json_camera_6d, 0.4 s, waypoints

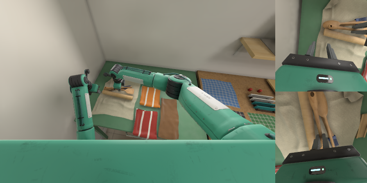R -144 -19 836, -7 51 86, 11 -85 51, 10. L -299 1 758, 6 26 96, 98 15 -10, 40. Base. Head 0 55. Camera 1505, 0 -57 -82
{"right": {"position": [-0.144, -0.019, 0.836], "rotation": [-0.991, -0.133, -0.004, 0.112, -0.852, 0.512], "gripper": 0.010}, "left": {"position": [-0.299, 0.001, 0.758], "rotation": [0.170, -0.953, 0.251, 0.983, 0.148, -0.104], "gripper": 0.040}, "base": [0.000, 0.000, 0.000], "head": [0.000, 0.961]}

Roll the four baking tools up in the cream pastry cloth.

{"right": {"position": [-0.144, -0.014, 0.840], "rotation": [-0.992, -0.125, -0.009, 0.103, -0.852, 0.513], "gripper": 0.007}, "left": {"position": [-0.299, 0.001, 0.758], "rotation": [0.170, -0.953, 0.251, 0.984, 0.149, -0.103], "gripper": 0.040}, "base": [0.000, 0.000, 0.000], "head": [0.000, 0.961]}
